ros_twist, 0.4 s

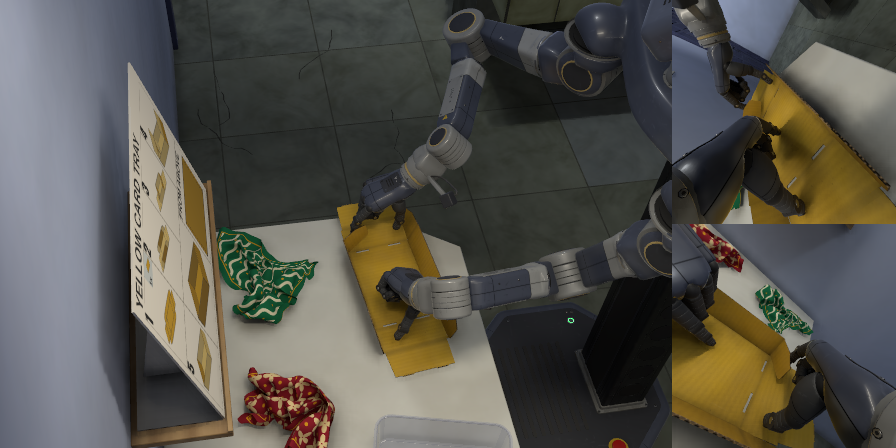R 493 -127 32, 17 2 -99, 98 11 17, 54, tips 14 -2 124, 15 91 125, 6 43 74, -10 40 66, -21 39 60. L 487 59 11, 37 -1 -93, 0 100 -1, 72, tips 11 12 122, 15 -106 124, 6 -44 75, -10 -40 67, -22 -39 60. Base. Camera 765 977 1484, -11 -61 -79, -99 16 1

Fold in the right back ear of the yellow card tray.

right_twist: {linear: {x: -0.014, y: 0.080, z: 0.031}, angular: {x: -0.06, y: 0.66, z: -0.02}}
right_gripper: {position: 0.049}
right_thumb: {thumb_x: 0.002, thumb_y: 0.016, thumb_z: 0.002}
right_index: {index_x: 0.000, index_y: 0.000, index_z: 0.000}
right_middle: {middle_x: 0.000, middle_y: 0.000, middle_z: 0.000}
right_ring: {ring_x: 0.000, ring_y: 0.000, ring_z: 0.000}
right_little: {little_x: 0.000, little_y: 0.000, little_z: 0.000}
left_twist: {linear: {x: 0.000, y: 0.000, z: 0.000}, angular: {x: 0.00, y: 0.00, z: 0.00}}
left_gripper: {position: 0.057}
left_thumb: {thumb_x: 0.000, thumb_y: 0.000, thumb_z: 0.000}
left_index: {index_x: 0.000, index_y: 0.000, index_z: 0.000}
left_middle: {middle_x: 0.000, middle_y: 0.000, middle_z: 0.000}
left_ring: {ring_x: 0.000, ring_y: 0.000, ring_z: 0.000}
left_little: {little_x: 0.000, little_y: 0.000, little_z: 0.000}
cmd_vel: {linear: {x: 0.000, y: 0.000}, angular: {z: 0.000}}
